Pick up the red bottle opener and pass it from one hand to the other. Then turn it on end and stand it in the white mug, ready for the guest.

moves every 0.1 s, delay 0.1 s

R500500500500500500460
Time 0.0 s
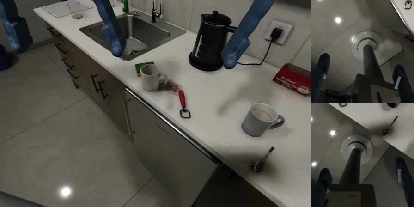C549 R541532297500600500600500491124e614498270 L469530304500600500600500492124e393499308

R499505507500500500460
R496514518500499500460
R493525532
R490535544500498500460
R490542551500498500468
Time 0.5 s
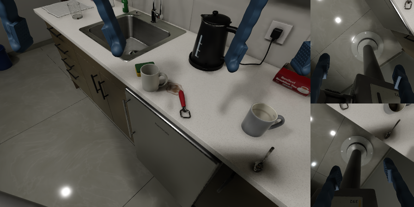C549 R540537304500600500600500492079e613500273 L469530304500600500600500492124e393499308

R489545554
R489547554501498500500
R489548554501498500500
R489549553501498500500
R489550552501498500500e482531528
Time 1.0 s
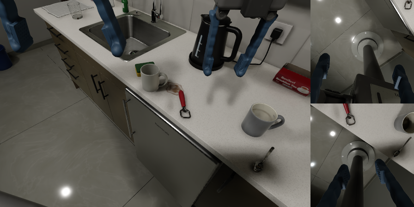C549 R536557326500600499600500495052e607509285 L469530304500600500600500492124e393499308

R489551551501497500500
R490553549
R490554547501497501500
R491556545502497501500
R491559542502497500500
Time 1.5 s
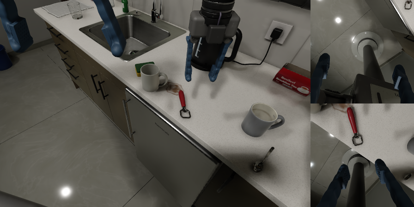C548 R531581346500600498600500498052e597524295 L469533303500600500600500491124e393502307

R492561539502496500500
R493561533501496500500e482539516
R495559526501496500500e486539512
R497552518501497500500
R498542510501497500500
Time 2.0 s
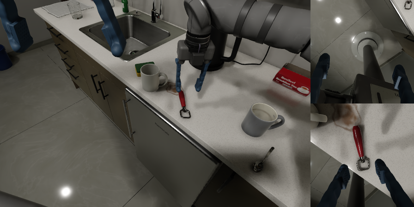C548 R528606360500600499600500504052e589539303 L469533304500600500600500491124e392502307

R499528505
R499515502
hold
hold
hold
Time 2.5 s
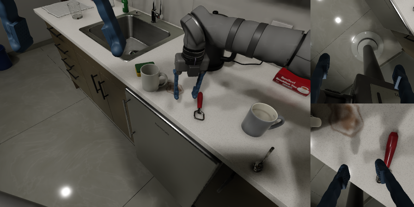C548 R528616362500600500600500506052e587546304 L469533303500600500600500491124e392502307

hold
R511501499500505500500
R523502497500511500500
R533505496500517500500
R535508496500520501500
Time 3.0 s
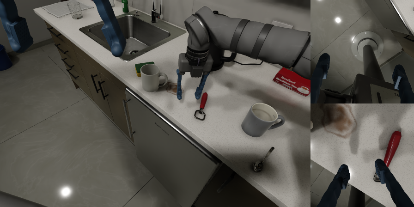C548 R536616363500600500600500499052e594546305 L473533304500600500600500492124e397502308

R532512496500522501500
R528516496500522500500
R521521497500516500500
R515523498500510500500
R509522499e506517497
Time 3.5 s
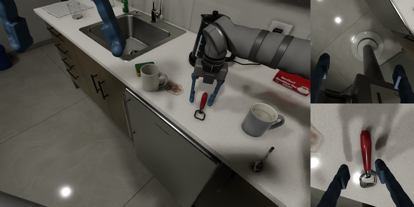C549 R544619361500600500596500471052e601548300 L469530304500600500600500492124e393499308

R505517499
hold
R501505500
hold
hold
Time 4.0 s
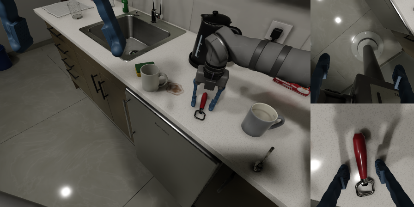C549 R546625361499600500595501469052e603553299 L469530304500600500600500492124e393499308

hold
R500500500500500500460
R500500500500500500460
R500500500500500500460
hold
R500500500500500500460
R500500500500500500474
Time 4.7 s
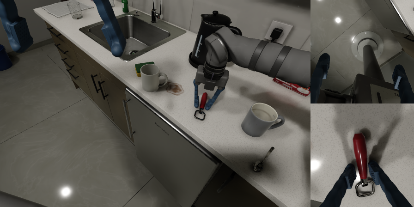C549 R546625361500600500595500469018e603553299 L469530304500600500600500492124e393499308

hold
hold
hold
hold
R499489500500498500500 L506505512498499499460
R498477499501496500500 L512510525497499497460
